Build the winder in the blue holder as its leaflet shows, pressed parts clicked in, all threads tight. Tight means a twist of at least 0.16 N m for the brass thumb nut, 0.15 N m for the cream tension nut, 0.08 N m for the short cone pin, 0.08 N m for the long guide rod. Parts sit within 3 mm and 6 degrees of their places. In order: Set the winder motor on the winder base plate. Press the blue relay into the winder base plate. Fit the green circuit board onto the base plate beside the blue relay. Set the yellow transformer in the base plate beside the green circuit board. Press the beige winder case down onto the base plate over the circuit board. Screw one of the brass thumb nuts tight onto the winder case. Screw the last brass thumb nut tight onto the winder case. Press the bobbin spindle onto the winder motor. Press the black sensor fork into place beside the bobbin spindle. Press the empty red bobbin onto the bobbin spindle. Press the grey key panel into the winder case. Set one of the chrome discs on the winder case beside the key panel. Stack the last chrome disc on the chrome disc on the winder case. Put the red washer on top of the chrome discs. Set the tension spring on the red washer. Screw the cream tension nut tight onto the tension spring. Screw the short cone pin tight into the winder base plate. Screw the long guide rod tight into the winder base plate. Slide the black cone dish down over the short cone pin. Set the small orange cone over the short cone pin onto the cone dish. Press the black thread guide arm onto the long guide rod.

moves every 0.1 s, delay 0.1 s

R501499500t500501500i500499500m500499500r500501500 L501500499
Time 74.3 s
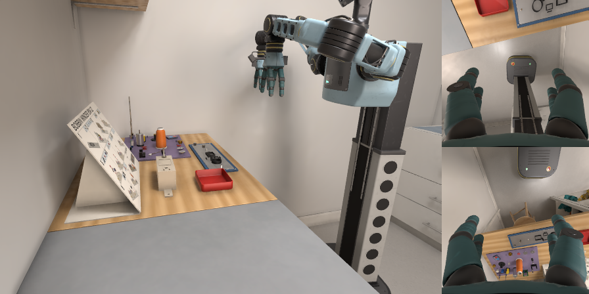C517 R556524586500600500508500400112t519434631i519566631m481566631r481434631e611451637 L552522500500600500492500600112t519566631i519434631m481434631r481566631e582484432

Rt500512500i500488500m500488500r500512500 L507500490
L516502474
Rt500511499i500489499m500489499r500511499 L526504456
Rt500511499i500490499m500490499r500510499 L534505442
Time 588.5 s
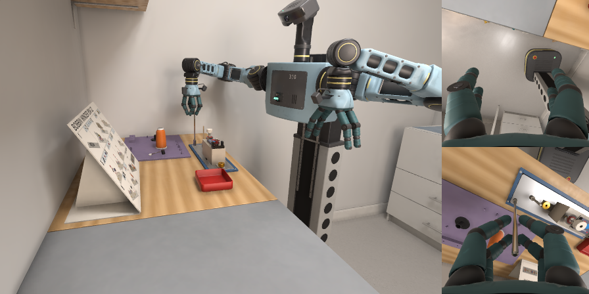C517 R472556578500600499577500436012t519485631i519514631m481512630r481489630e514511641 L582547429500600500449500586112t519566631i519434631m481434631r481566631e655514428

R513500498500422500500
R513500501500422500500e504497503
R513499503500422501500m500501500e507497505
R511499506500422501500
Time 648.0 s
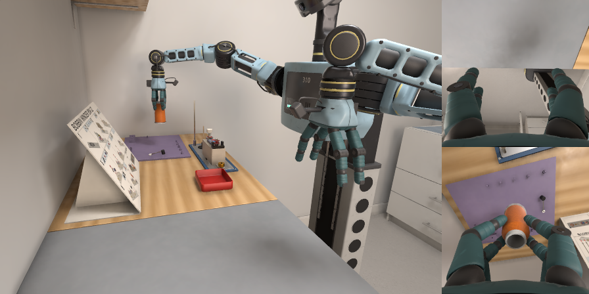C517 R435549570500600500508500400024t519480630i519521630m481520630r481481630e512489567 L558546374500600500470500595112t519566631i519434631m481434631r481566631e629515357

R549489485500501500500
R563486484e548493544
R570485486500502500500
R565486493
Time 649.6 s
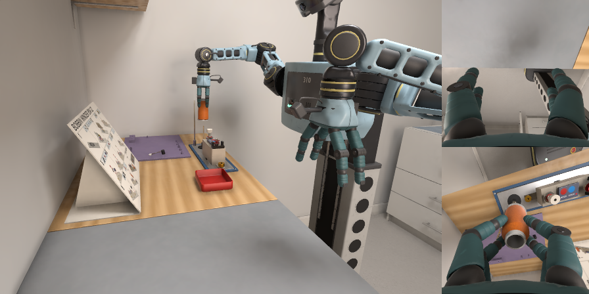C517 R486546571499600500504500400023t519481630i519520630m481520630r481481630e560487595 L558546374500600500470500595112t519566631i519434631m481434631r481566631e629514357

R500510501i501477490m501478491r501521491
Ri502477490m502478491r502521491
Ri502477490m502478491r502521491
Ri502477490m502478491r502521491
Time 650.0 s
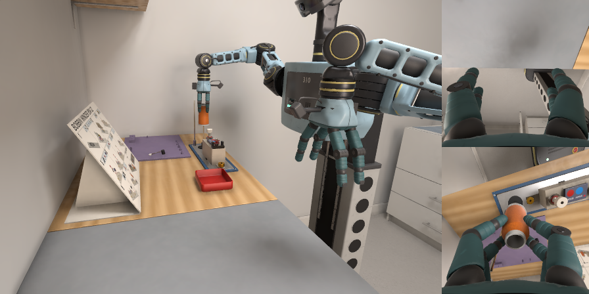C517 R486551572499600500504500400023t519481630i519520630m481520630r481481630e559487595 L558546374500600500470500595112t519566631i519434631m481434631r481566631e629514357

Ri502477490m502478491r502521491
Ri502477490m502478491r502521491
Ri502477490m502478491r502521491
Ri502477490m502478491r502521491
Ri502477490m502478491r502521491
Ri502477490m502478491r502521491
Rt498513495i502477490m502478491r502521491
Ri502477490m502478491r502521491
Ri502477490m502478491r502521491
R500500500i502477490m502478491r502521491
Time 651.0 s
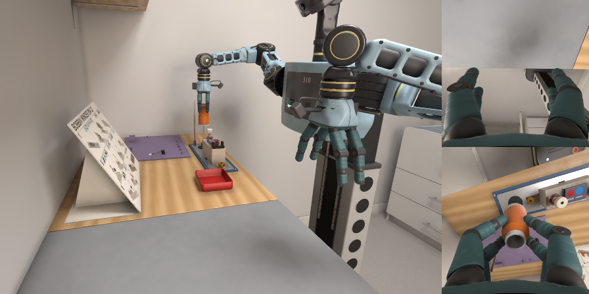C517 R486551572499600500504500400023t519481630i519520630m481520630r481481630e559487595 L558546374500600500470500595112t519566631i519434631m481434631r481566631e629514357

R500501500500501499500i502478490m502478491r502521491
R500503500i502478490m502478491r502521491
R500504500i502478490m502478491r502521491
R501510500i502478490m502478490r502521491
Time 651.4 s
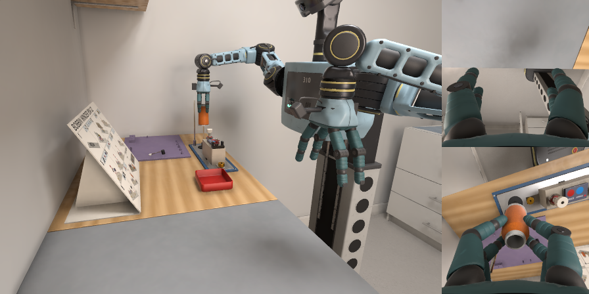C517 R486552572500600500503500400023t519480630i519520630m481520630r481481630e559487595 L558546374500600500470500595112t519566631i519434631m481434631r481566631e629514357

R501519500i502478490m502478490r502521491
R502529500i502478490m502478490r502521491
R501534500i502478491m502479491r502521491
R501535500i502478491m502479491r502521491
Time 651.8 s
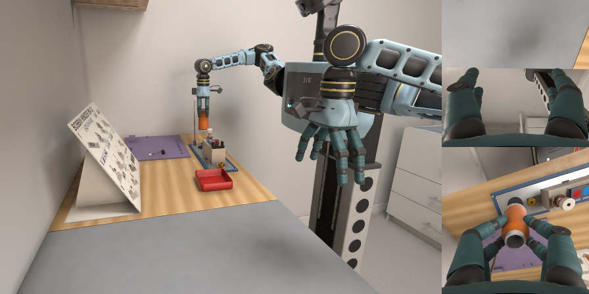C517 R486558572501600500503500400023t519480630i519520630m481520630r481481630e557488595 L558546374500600500470500595112t519566631i519434631m481434631r481566631e629514357

R501535500i502478491m502479491r502521491
R501530500i502478491m502479491r502521491
R501521500i502478491m503479491r503521491
R501511500i503478491m503479491r503521491
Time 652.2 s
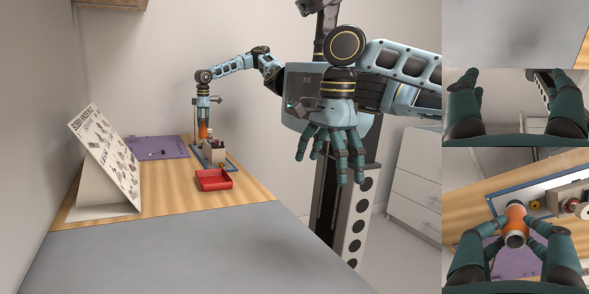C517 R486569572501600500503500400023t519480630i519520630m481520630r481481630e555490596 L558546374500600500470500595112t519566631i519434631m481434631r481566631e629514357

R502505500i503478491m503479491r503521491
R502502500i503478491m503479491r503521491
Ri503478491m503479491r503521491
Ri503478491m503479491r503521491
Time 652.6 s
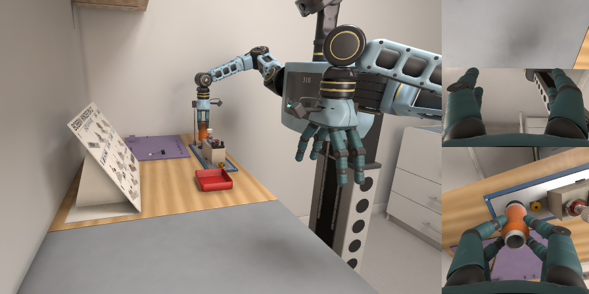C517 R486572572501600500503500400023t519480630i519520630m481520630r481481630e554491596 L558546374500600500470500595112t519566631i519434631m481434631r481566631e629514357

Ri503478491m503479491r503521491
Ri503478491m503479491r503521491
Ri503478491m503479491r503521491
Ri503478491m503479491r503521491
Ri503478491m503479491r503521491
Ri503478491m503479491r503521491
Ri503478491m503479491r503521491
Ri503478491m503479491r503521491
Ri503478491m503478491r503521491
Ri503478491m503478491r503521491
R500500500i503478491m503479491r503521491
R500501500500499501500i503478491m503479491r503521491
R500502500i503478491m503479491r503521491
R501502500i503478491m503478491r503521491
R501502500i503478491m503478491r503521491
R502502500i503478491m503479491r503521491
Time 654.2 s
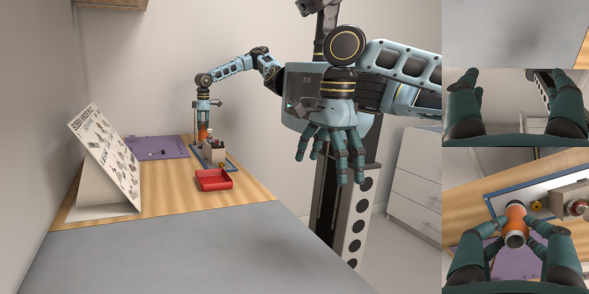C517 R486573572500600500504500400023t519480630i519520630m481520630r481481630e554491596 L558546374500600500470500595112t519566631i519434631m481434631r481566631e629514357

R501503501i503478491m503479491r503521491
Ri503478491m503478491r503521491
R501501500i503478491m503478491r503521491
Ri503478491m503478491r503521491
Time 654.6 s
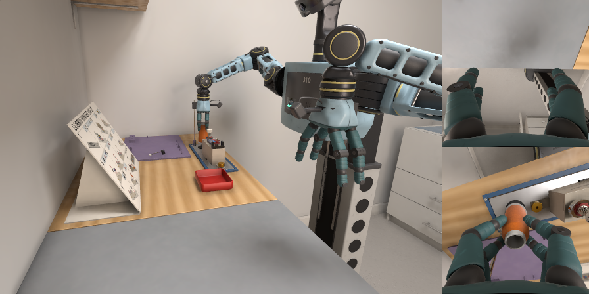C517 R486574572500600500504500400023t519480630i519520630m481520630r481481630e554491596 L558546374500600500470500595112t519566631i519434631m481434631r481566631e629514357

Ri503478491m503479491r503521491
Ri503478491m503479491r503521491
Ri503478491m503478491r503521491
Ri503478491m503478491r503521491
Ri503478491m503478491r503521491
Ri503478491m503478491r503521491
R501500501i503478491m503478491r503521491
R502502501500501500500i503478491m503478491r503521491
R502506501i503478491m503478491r503521491
R502511500i503478491m503478491r503521491
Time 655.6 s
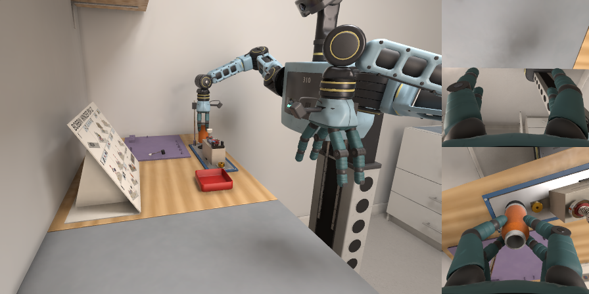C517 R486574572500600500504500400023t519480630i519520630m481520630r481481630e554491596 L558546374500600500470500595112t519566631i519434631m481434631r481566631e629514357

R501514500i503478491m503478491r503521491
R501512500i503478491m503478491r503521491
R501508500i503478491m503478491r504521491
R501504500i503478491m504478491r504521491
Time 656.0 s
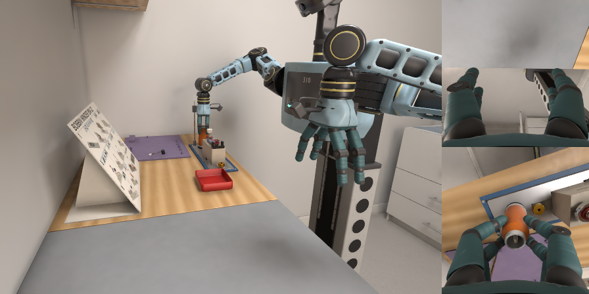C517 R486578572500600500503500400023t519480630i519520630m481520630r481481630e552493596 L558546374500600500470500595112t519566631i519434631m481434631r481566631e629514357

Ri504478491m504478491r504521491
Ri504478491m504478491r504521491
Ri504478491m504478491r504521491
Ri504478491m504478491r504521491
Ri504478491m504478491r504521491
Ri504478491m504478491r504521491
Rt499510497i503483494m503483494r503516494
Rt500503499i501494498m501494498r501506498
Rt500499500i500501500m500501500r500499500
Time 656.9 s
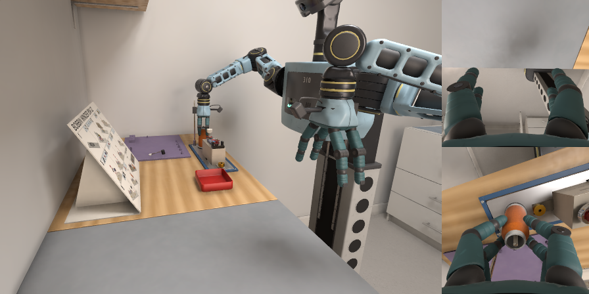C517 R486579572500600500503500400023t519480630i519520630m481520630r481481630e552493596 L558546374500600500470500595112t519566631i519434631m481434631r481566631e629514357

Rt500497500i500503500m500503500r500497500
Rt500495500i500505500m500505500r500495500
Rt499492500i500508500m500508500r500491500
Rt499492501i500508501m500508501r500491501
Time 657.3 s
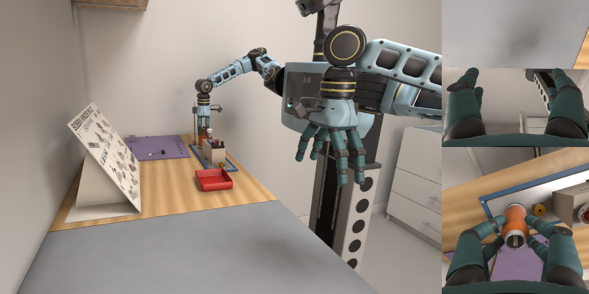C517 R486579572500600500503500400030t519477630i519523630m481523630r481478630e552493596 L558546374500600500470500595112t519566631i519434631m481434631r481566631e629514357

R501500500t500496501i500505501m500505501r500495501
hold
hold
R501487500499500500500
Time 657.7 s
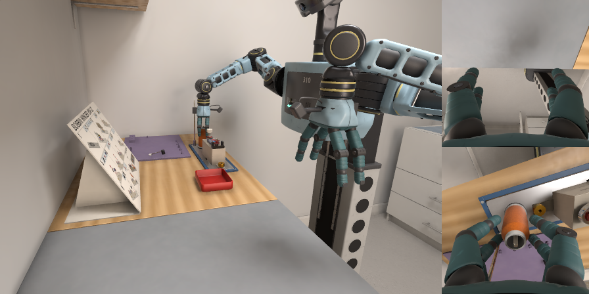C517 R486580572500600500503500400044t519470631i519530631m481530631r481470631e552493596 L558546374500600500470500595112t519566631i519434631m481434631r481566631e629514357

R501472499t500505500i500495500m500495500r500505500
R505454495e516489499
R508446485t500505500i500495500m500495500r500505500
R508455463t500505500i500495500m500495500r500505500
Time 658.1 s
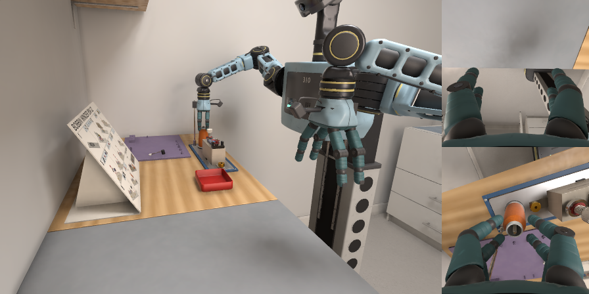C517 R487570571500600499503499400036t519474631i519527631m481527631r481474631e554491596 L558546374500600500470500595112t519566631i519434631m481434631r481566631e629514357

R504472442500499499500t500505499i500493498m500493498r500507498
R495493430500494499500t500513496i500480493m500480493r500520493
R486507430500487500500t500505499i500492498m500492498r500508498
R478512444499472501500t500497501i500503502m500503502r500496502
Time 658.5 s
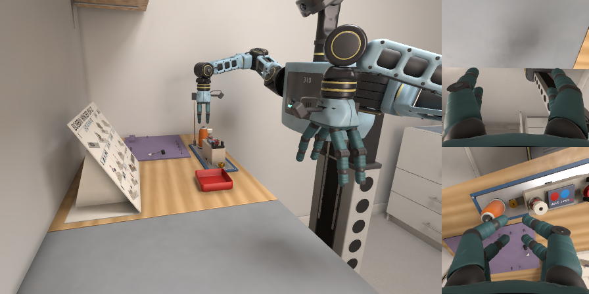C517 R486561554500600501507501400014t519484629i519514628m481514628r481486628e551493596 L558546374500600500470500595112t519566631i519434631m481434631r481566631e629515357

R475513460498458502500
R474511476497447502500e467571484
R474510485498442503500
R474508491498440503500i500502500m500502500
